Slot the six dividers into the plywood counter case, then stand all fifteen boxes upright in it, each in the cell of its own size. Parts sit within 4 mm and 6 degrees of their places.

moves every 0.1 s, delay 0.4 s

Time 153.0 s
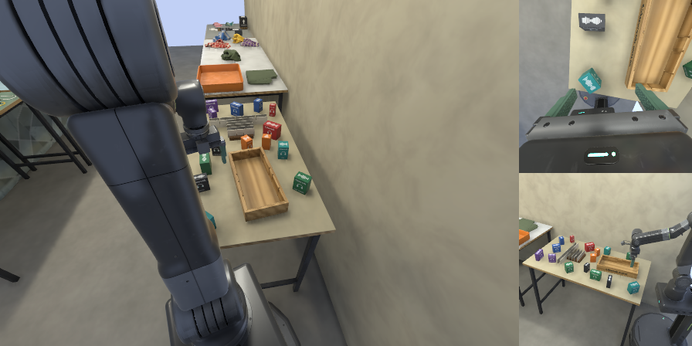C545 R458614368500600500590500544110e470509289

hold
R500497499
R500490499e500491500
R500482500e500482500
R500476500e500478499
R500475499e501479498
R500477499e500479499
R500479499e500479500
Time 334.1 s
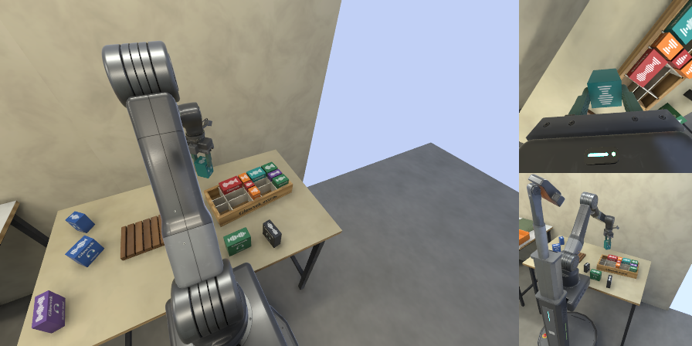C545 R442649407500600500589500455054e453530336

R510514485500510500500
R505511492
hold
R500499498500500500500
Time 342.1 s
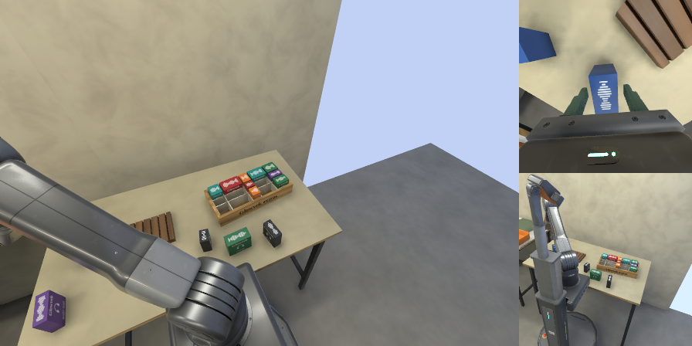C545 R344678329500600500595500469066e395548298

hold
hold
hold
R501489499
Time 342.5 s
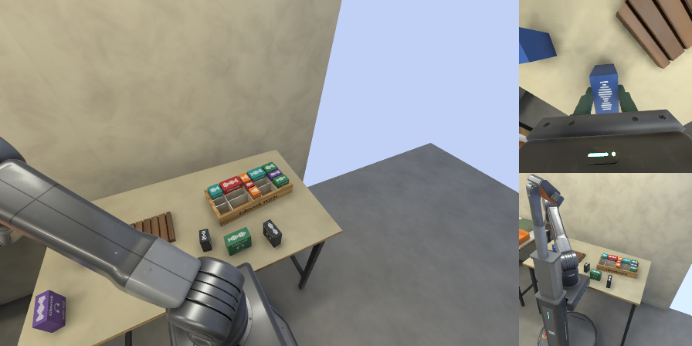C545 R344678329500600500595500469043e396548298

R501477499
R501462500
R504452501
R512448504
R524452509500501499500
R539468516500503499500
R551485521500505500500
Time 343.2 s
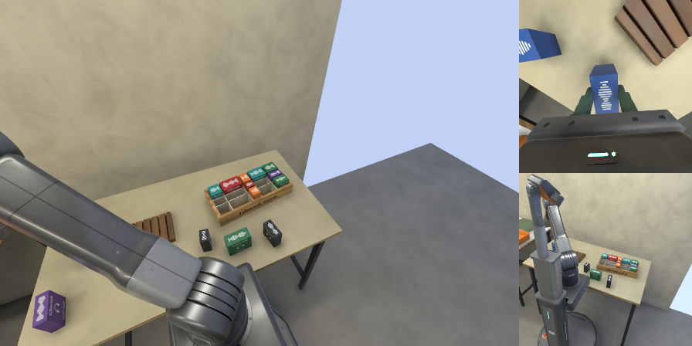C545 R344666329500600500595500469043e403540296

R557495524500506500500
R558498524500507500500
R558500523500508500500
R558500523500508500500
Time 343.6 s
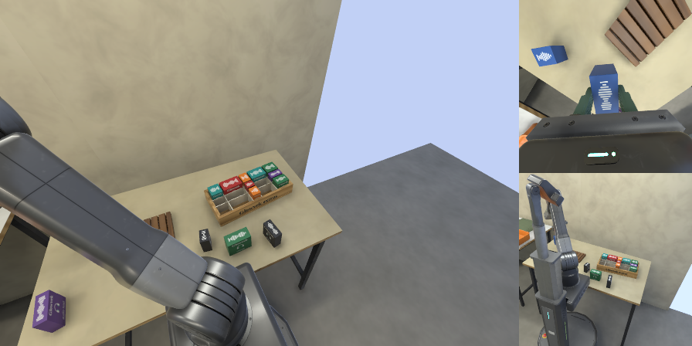C545 R356650335500600500594500466043e417529297

R558499524500508499500
R558499524500508499500
R558499524501508500500
R558499524501508500500
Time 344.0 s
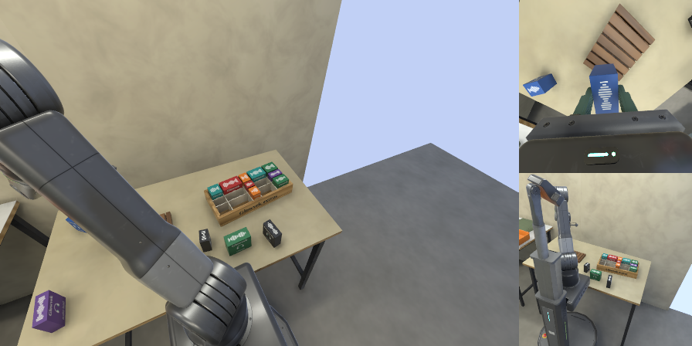C545 R384649346499600499589500455043e429523302

R558499524500508499500
R558499524500508499500
R558499524500508500500
R557499524501508500500
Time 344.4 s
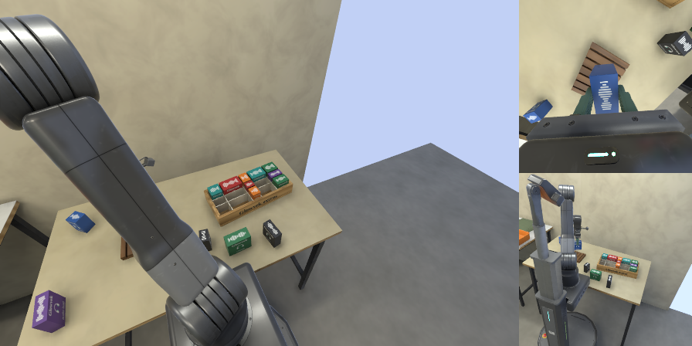C545 R405649355499600500584500445043e440519307

R557499525501508499500
R557499525500508499500
R558500525500508499500
R558500524500507499500
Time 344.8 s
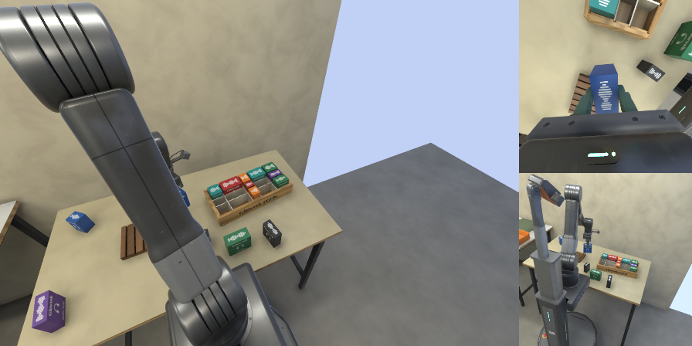C545 R430649366499600499577500436043e451518312

R557499524500507499500
R557499525501508499500
R557499525501508499500
R557499525500508500500
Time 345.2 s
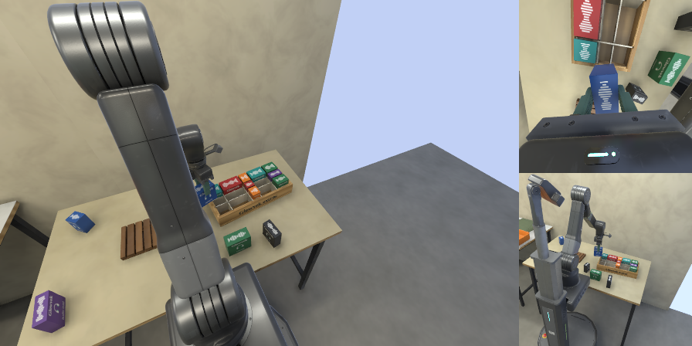C545 R454649376500600499568500427043e461519319

R557499525500508500500
R557500524500507499500
R553503522500505499500
R547507520501503499500
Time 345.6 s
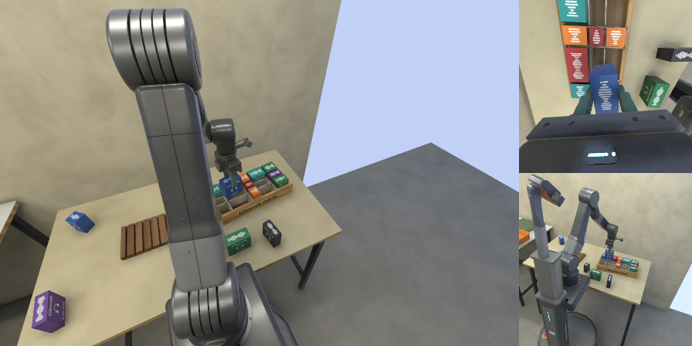C545 R479649387500600499560500420043e471522327

R532512514
R518514507
R506509502
R501502500
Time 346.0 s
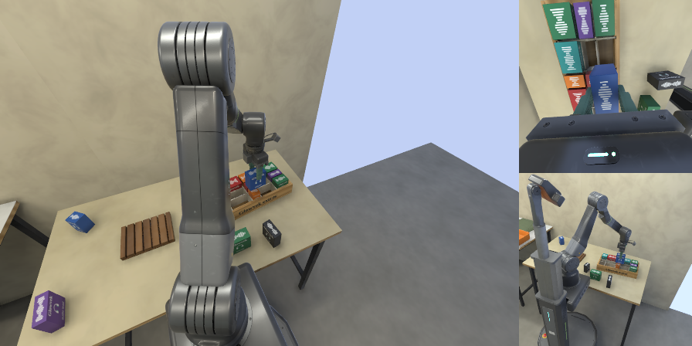C545 R502650397499600499552500414043e482527336

hold
hold
hold
R500499499
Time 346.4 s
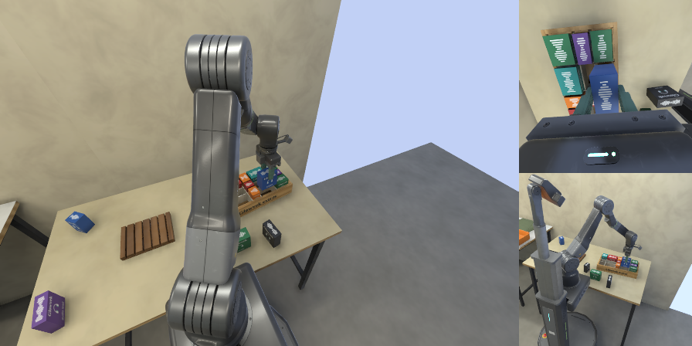C545 R509655400500600500551500414043e484530339

R499499499
R498499498
hold
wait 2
R500504499
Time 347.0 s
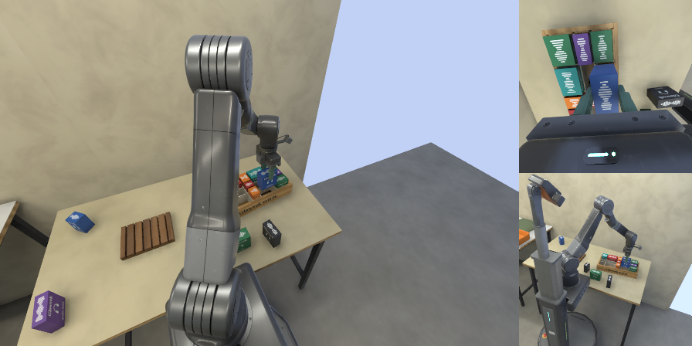C545 R509655400500600500551500414043e484530339

R499509499
R499513499
R499513499
R500512498
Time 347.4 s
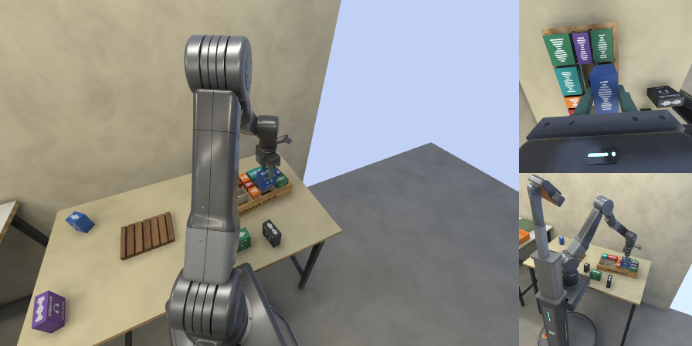C545 R509656400500600500551500414043e484531340

R500509498
R499505498
R499503498
R500502499
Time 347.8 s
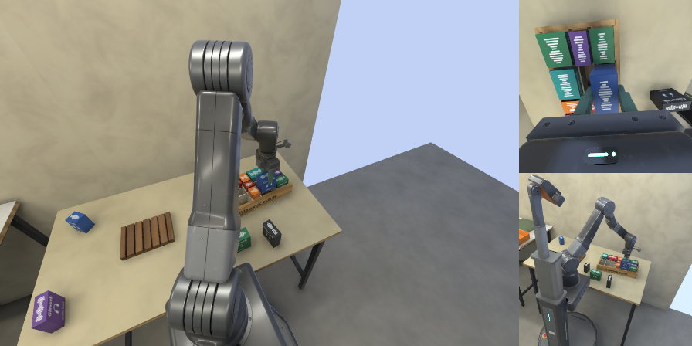C545 R509662400500600500551500414043e485533343

hold
hold
hold
hold
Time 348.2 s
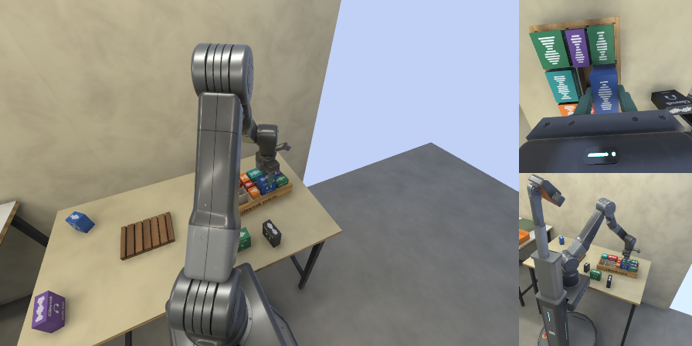C545 R509664400500600500551500414043e485534345

hold
R499505499
R499511499
R499517498
R500519498
R500518499
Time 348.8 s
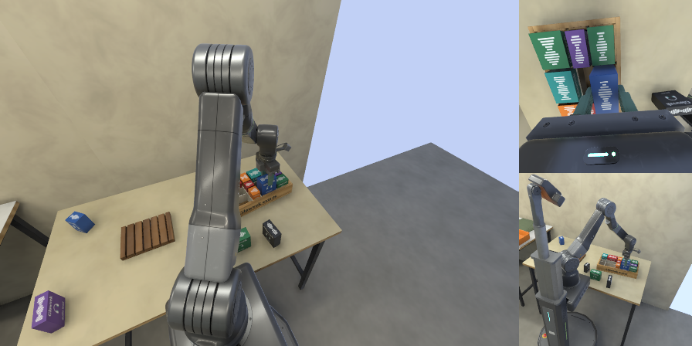C545 R509665400500600500551500414043e485535345

R499512499
R499507499
R500503499500500500509
R500501499
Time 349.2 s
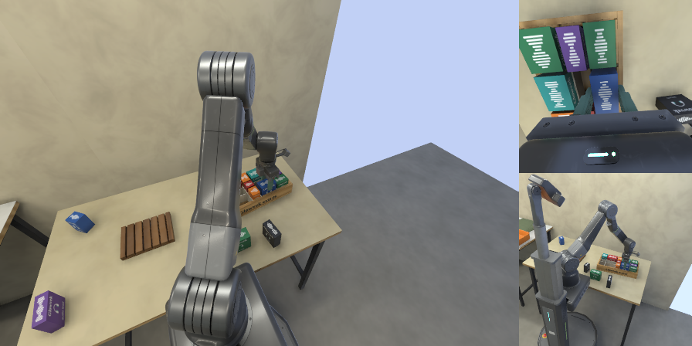C545 R509673400500600500551500414043e486539350

hold
hold
hold
hold
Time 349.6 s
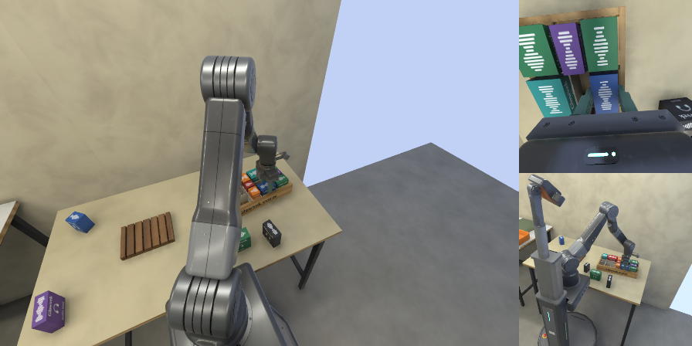C545 R509675400500600500551500414043e486541351

R500497499
R500488499
R500477496500500500540
R501468481500500500540
R502466465500499500540
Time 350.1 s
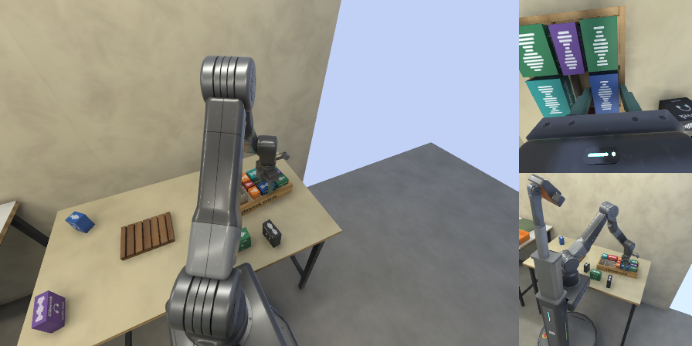C545 R509675400500600500551500414052e486541351

R503476448500498500540
R503489438500498500540
R504497433500498500521
R504500433500498500500
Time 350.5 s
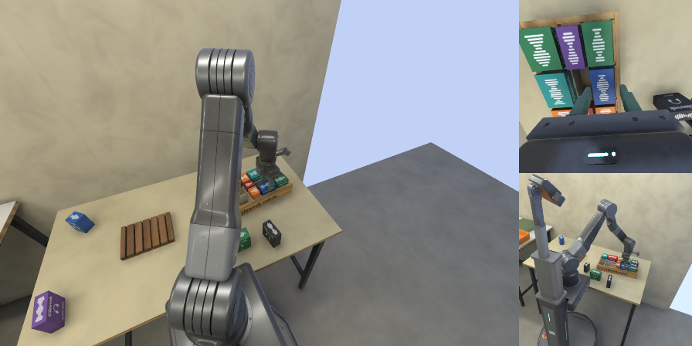C545 R509665395500600500552500414052e485531341

R503503436500498500500
R503507443499498500500
R502513459499498499500
R501516477
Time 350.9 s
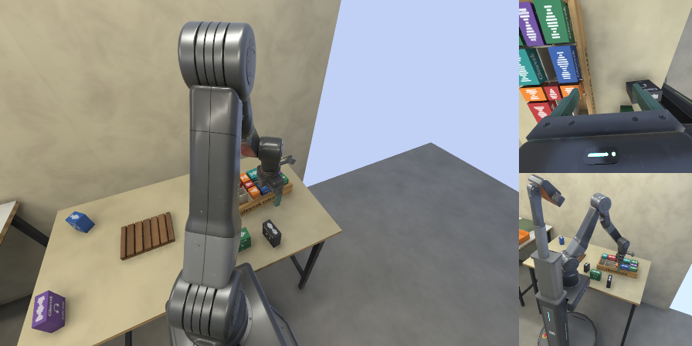C545 R511661369500600500554500416099e487522326

R500511490
hold
hold
R499500499
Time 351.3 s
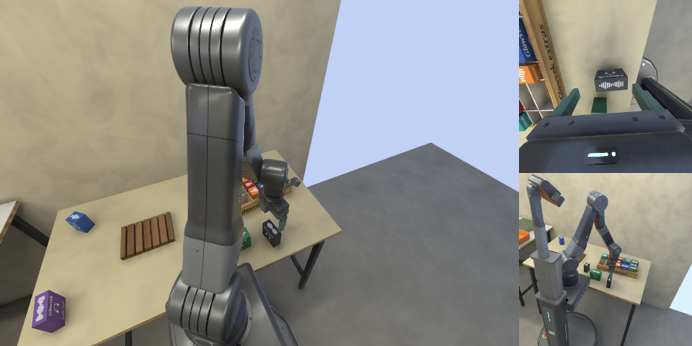C545 R512665348500600500557500418099e489521324

hold
R500501499
R500507500
R500513500
R500517500
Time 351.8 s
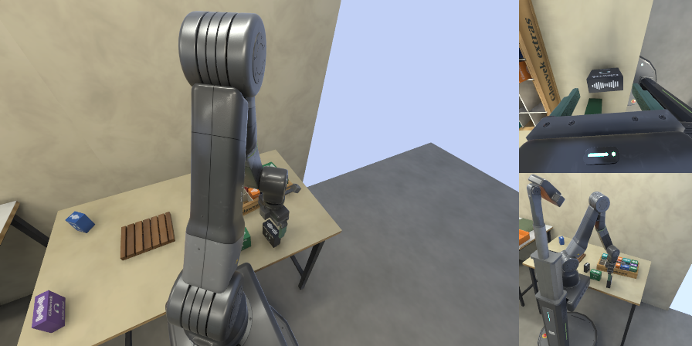C545 R512667347500600500557499418099e489521325

R499516499
R499510499
hold
hold
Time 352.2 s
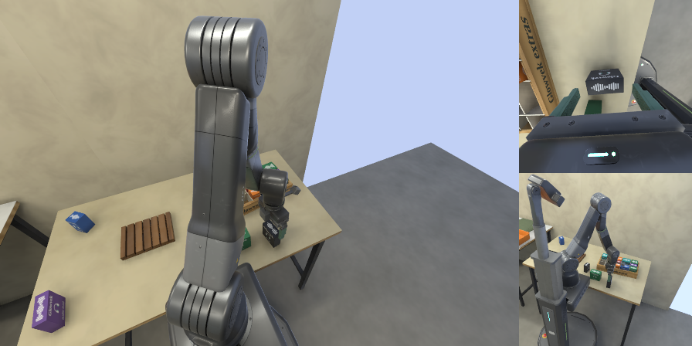C545 R513671347500600500557499418099e491525330

R500499499500500500474
hold
hold
hold
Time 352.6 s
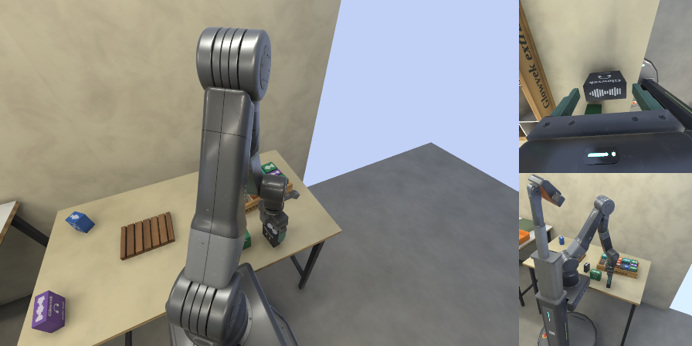C545 R513675347500600500557499418099e492527333

hold
hold
hold
hold
hold
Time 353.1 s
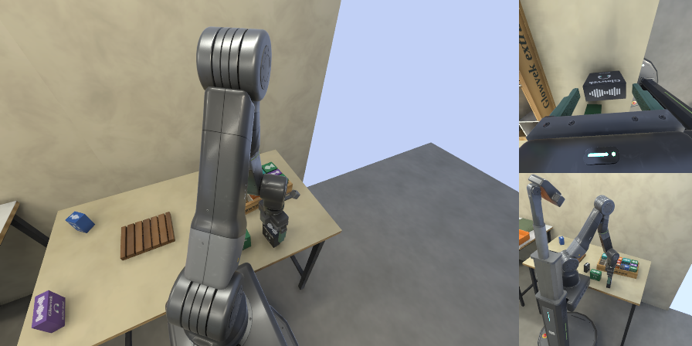C545 R513675347500600499557499418098e492527333

hold
R499488499
R499475499
R499460499
R499449502500499500500
R497448513500493500500
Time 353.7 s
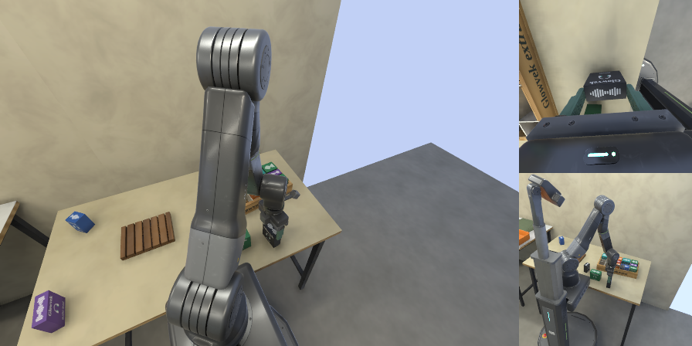C545 R513673346500600499557499418075e491525331

R495456526500485500500
R494473539500475500500
R493488546500467500500
R492497548500463500500
